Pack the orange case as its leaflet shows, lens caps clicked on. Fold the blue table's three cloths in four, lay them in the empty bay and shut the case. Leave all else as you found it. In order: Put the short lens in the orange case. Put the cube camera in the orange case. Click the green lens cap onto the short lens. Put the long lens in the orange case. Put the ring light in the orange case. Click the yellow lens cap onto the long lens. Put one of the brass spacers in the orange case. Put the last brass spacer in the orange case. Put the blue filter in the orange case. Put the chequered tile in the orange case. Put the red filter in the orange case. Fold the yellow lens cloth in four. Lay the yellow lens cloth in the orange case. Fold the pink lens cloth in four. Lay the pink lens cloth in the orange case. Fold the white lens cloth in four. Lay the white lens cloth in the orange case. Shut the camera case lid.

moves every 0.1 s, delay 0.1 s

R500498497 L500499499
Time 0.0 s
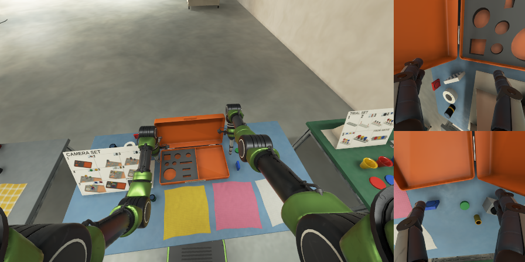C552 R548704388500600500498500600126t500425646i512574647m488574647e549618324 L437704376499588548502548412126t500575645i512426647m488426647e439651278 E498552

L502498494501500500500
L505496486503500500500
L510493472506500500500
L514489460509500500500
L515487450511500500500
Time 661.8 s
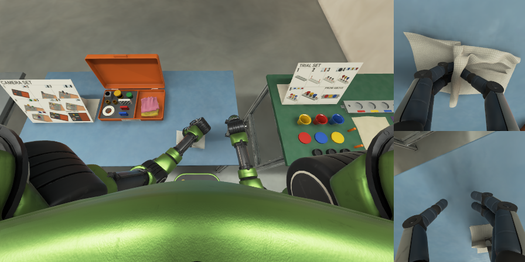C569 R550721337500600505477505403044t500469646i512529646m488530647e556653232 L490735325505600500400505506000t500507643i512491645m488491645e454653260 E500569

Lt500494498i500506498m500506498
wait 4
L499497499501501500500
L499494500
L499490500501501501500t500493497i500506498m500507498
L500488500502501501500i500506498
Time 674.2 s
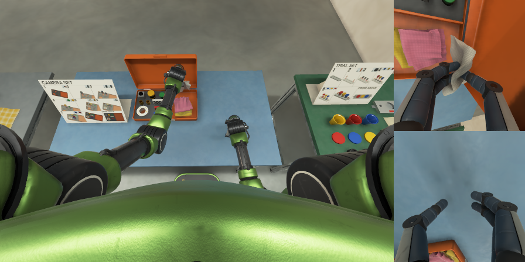C568 R556720338500600505475505403044t500469646i512529646m488530647e560652233 L480696413501596526497474596000t500506643i512493645m488492645e460640297 E500569

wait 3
L499499499
hold
hold
L499500496
L500501494
L500504491
L500505489
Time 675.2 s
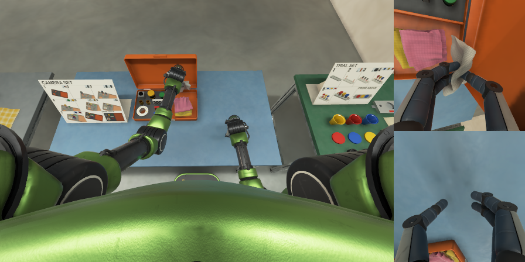C568 R556720338500600505475505403044t500469646i512529646m488530647e560652233 L480696412501597526497474596000t500506643i512493645m488492645e460640297 E500569

L500507489
L500509490
L500510492
L500510494
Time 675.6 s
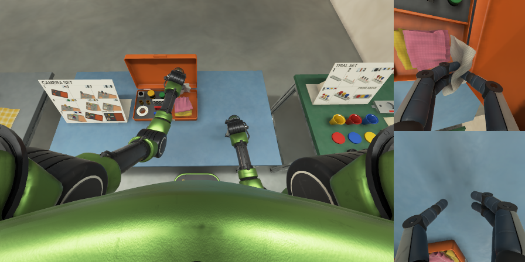C568 R556720338500600505475505403044t500469646i512529646m488530647e560652233 L480699409501596526497474596000t500506643i512493645m488492645e459642294 E500569

hold
hold
L500501498
hold
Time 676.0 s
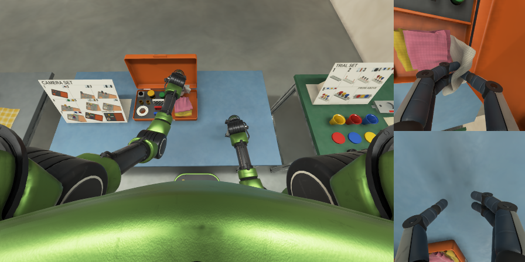C568 R556720338500600505475505403044t500469646i512529646m488530647e560652233 L480701408501596526497474596000t500506643i512493645m488492645e459642293 E500569

hold
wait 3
L500503499
L500508500
L500511499
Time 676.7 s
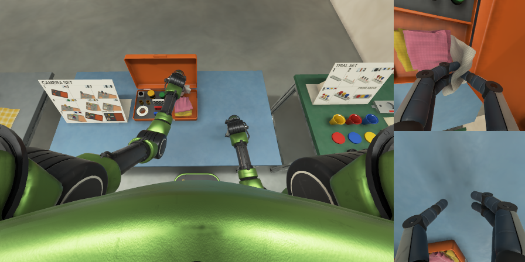C568 R556720338500600505475505403044t500469646i512529646m488530647e560652233 L480702408501596526497474596000t500506643i512493645m488492645e459642293 E500569

L501513498
L500513494
L500512490502500500500
L500512485
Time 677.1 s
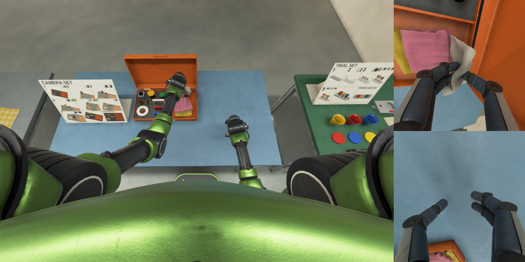C568 R556720338500600505475505403044t500469646i512529646m488530647e560652233 L480706407501596526497474596000t500506643i512493645m488492645e459642293 E500569

L500511480503500501500
L500511476503500500500
L500512472504500500500
L500514470505500500500
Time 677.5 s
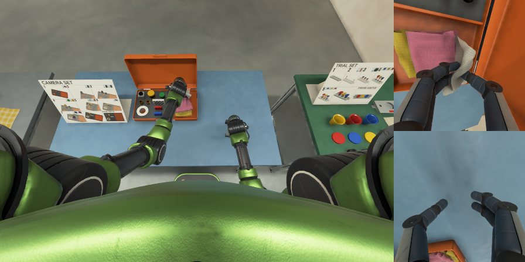C568 R556720338500600505475505403044t500469646i512529646m488530647e560652233 L480710402500596529497471596000t500506643i512493645m488492645e458645288 E500569

L500516469506501500500
L499518469506500500500
L499519469506500500500
L500520470506500500500
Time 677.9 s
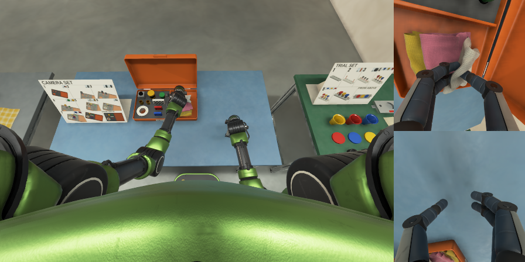C568 R556720338500600505475505403044t500469646i512529646m488530647e560652233 L480715392501593535497465593000t500506643i512493645m488492645e456650275 E500569

L500519473506500500500
L500514481
hold
hold
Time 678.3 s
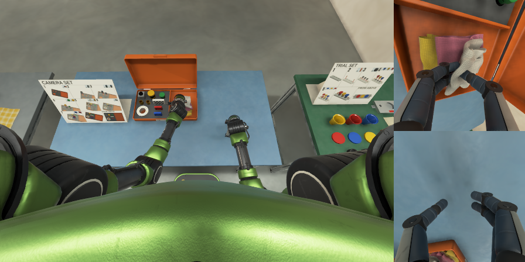C568 R548720340500600505476505403044t500469646i512529646m488530647e554652235 L472720386500592540496460592000t500506643i512493645m488492645e448651269 E500569

hold
L500500498
hold
Lt500490496i500508497m500508497
L500500495t500482490i500515493m500516493
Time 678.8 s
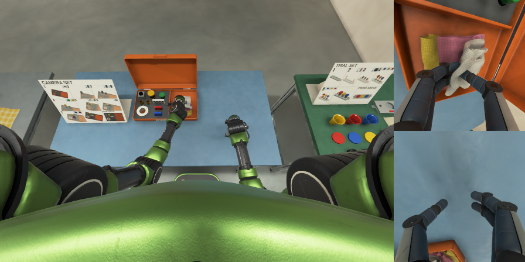C568 R556720338500600505475505403044t500469646i512529646m488530647e560652233 L480721385501592540497460591000t500506643i512493645m488492645e454651268 E500569

L499502492t500478486i500519491m500519490
L499503489499500500500t500477485i500519490m500520489
L499503489497500500500t500478486m500520490
L500502490494500500500t500485491i500513494m500514493
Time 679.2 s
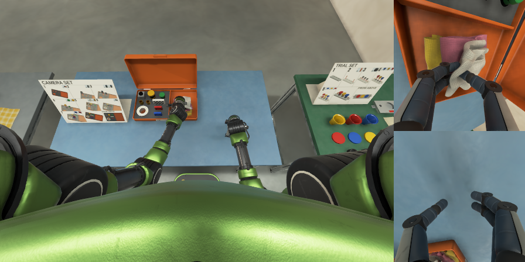C568 R556720338500600505475505403044t500469646i512529646m488530647e560652233 L480721383501592540497460592000t500505642i512494645m488493645e454652267 E500569

L500501492492500500500t500499499i500501499m500502499
L500500494491500500500t500511503i500491502m500491502
L500498495491500500500t500511503m500492502
L500497497491500500500t500516503i500486502m500487501
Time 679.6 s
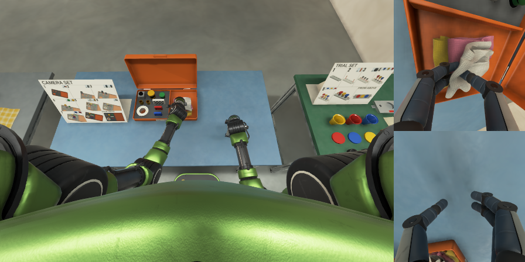C568 R548720340500600505476505403044t500469646i512529646m488530647e554652235 L472722382500594533496467594000t500508643i512492645m488491645e447651267 E500569

L500497497492501500500t500507501i500494501m500495500
L500497497494501500500t500505500i500495500m500495500
L500498495495500500500t500501500m500498500
L500497492495500500500
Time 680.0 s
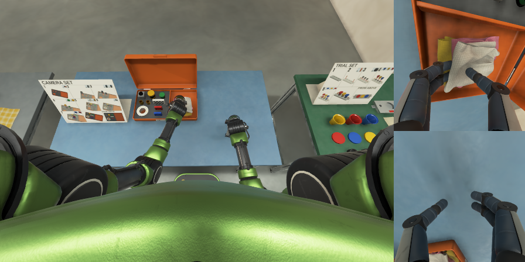C568 R556720338500600505475505403044t500469646i512529646m488530647e560652233 L480722380500597525498475597022t500521646i512481647m488482646e454651269 E500569

L500497489494500500500
L500496486494500500500
L499496484494500500500
L499496482495500500500
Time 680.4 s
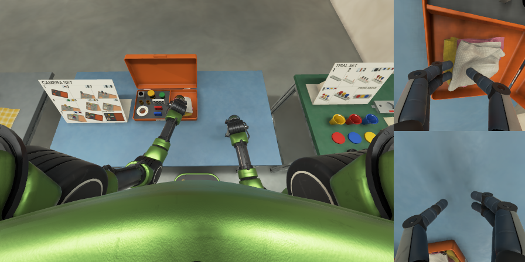C568 R556720338500600505475505403044t500469646i512529646m488530647e560652233 L480721377500598519498481598024t500521646i512480646m488480646e454651268 E500569

L499496482495500500500
L500495483496500500500
L500492484496500500500t500501500i500499500m500499500
L500489486
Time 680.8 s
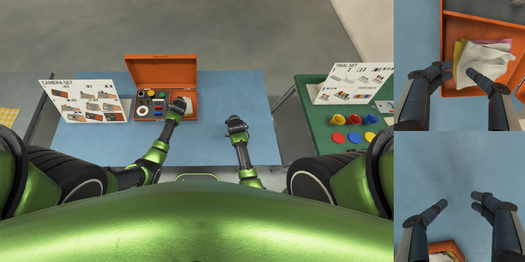C568 R548720340500600505476505403044t500469646i512529646m488530647e554652235 L471720373500599514496486599024t500521646i512480646m488480646e447652266 E500569

L500483488497500500500t500504500i500496500m500496500
L499477491t500503500i500497500
L499470495t500504500i500496500m500496500
L500463500501500500500t500505500i500495500m500495500
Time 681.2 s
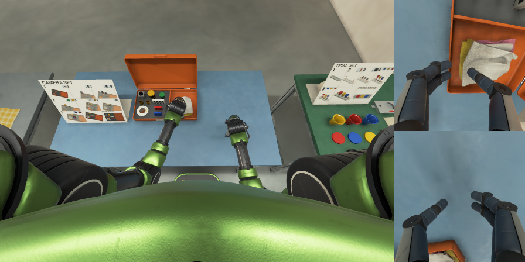C568 R548720340500600505476505403044t500469646i512529646m488530647e554652235 L471715369500599511496489599030t500524646i512477646m488477646e446652263 E500569

L500457506503500500500t500504500i500496500
L500453512505500500500t500506500i500493500m500493500
L500453516506500500500t500505500i500495500
L500464513
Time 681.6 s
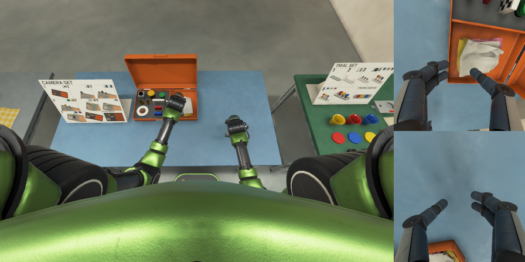C568 R548720340500600505476505403044t500469646i512529646m488530647e554652235 L471701371500599514496486599043t500531646i512470647m488470647e446652263 E500569

hold
hold
hold
hold
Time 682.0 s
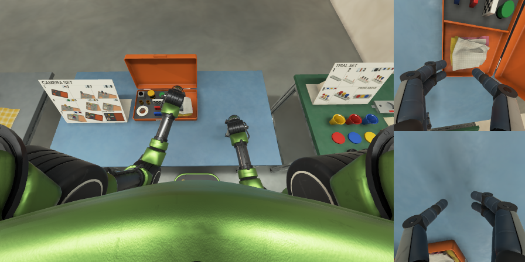C568 R548720340500600505476505403044t500469646i512529646m488530647e554652235 L471694374500599517496483598048t500533646i512468647m488468647e446652265 E500569

hold
L498495502t500501500i500499500m500499500
L496491505501499500500t500502500i500498500m500498500
L494486509
L493484510t500502500i500498500m500498500
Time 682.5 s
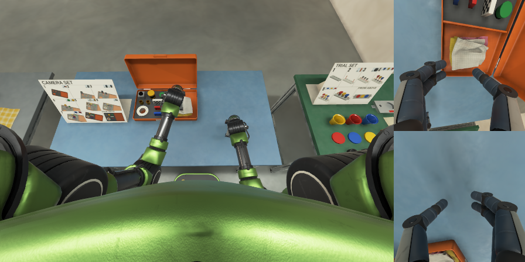C568 R548720340500600505476505403044t500469646i512529646m488530647e554652235 L471693374500598517496483598049t500534646i512468647m488467647e446652265 E500569

L492482512501499500500
L491480514t500503500i500497500m500497500
L490478518501498500500t500502500m500498500
L489476520501498500500t500503500i500496500m500497500
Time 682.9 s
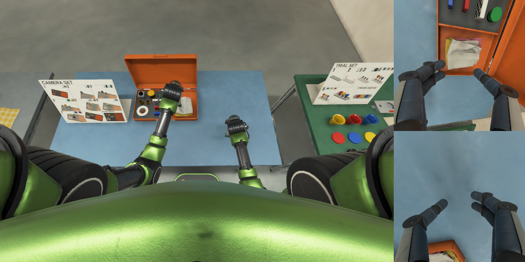C568 R548720340500600505476505403044t500469646i512529646m488530647e554652235 L468687379500598519495481598054t500536646i512465647m488465647e447651270 E500569

L488473524501498500500
L486471527502498500500t500504500i500496500m500496500
L484469532502497500500t500503500
L482467536502497500500t500504500i500497500m500496500
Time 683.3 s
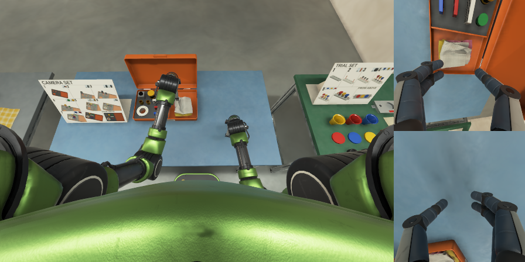C568 R548720340500600505476505403044t500469646i512529646m488530647e554652235 L465680386500598519493481598060t500539646i512462647m488462646e448649276 E500569

L480463541503496500500
L479460546503496500500t500504500i500496500m500496500
L477460550503496501500i500497500
L477462553503496501500t500503500i500496500m500496500
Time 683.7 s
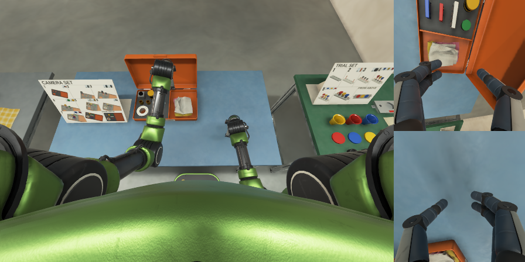C568 R556720338500600505475505403044t500469646i512529646m488530647e560652233 L468670397499598522490478597067t500543646i512459647m488459647e455646287 E500569

L478469552503496501500
L480477549503496500500
L483486544503497500500
L486493539503498500500t500501500i500499500
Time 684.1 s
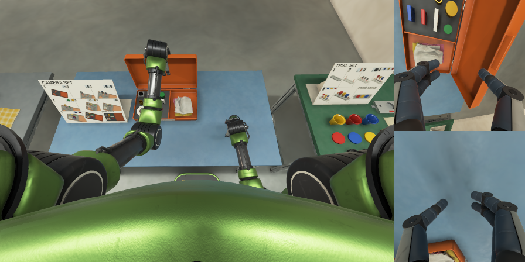C568 R556720338500600505475505403044t500469646i512529646m488530647e560652233 L461660414498597524487476596073t500546646i512455647m488455647e455637302 E500569

L488498534502498500500
L490501530502498500500
L492503526
L493505522t500501500m500499500
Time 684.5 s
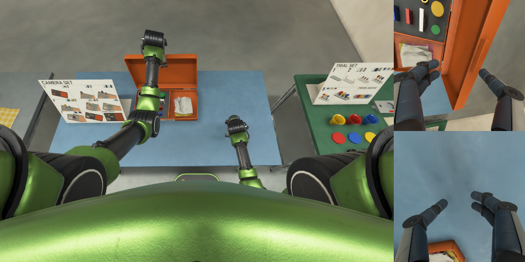C568 R556720338500600505475505403044t500469646i512529646m488530647e560652233 L457659427497597526484474595074t500546646i512455647m488455647e454629313 E500569

L495505519501499500500
L496506516
L497507514501499500500
L497507512
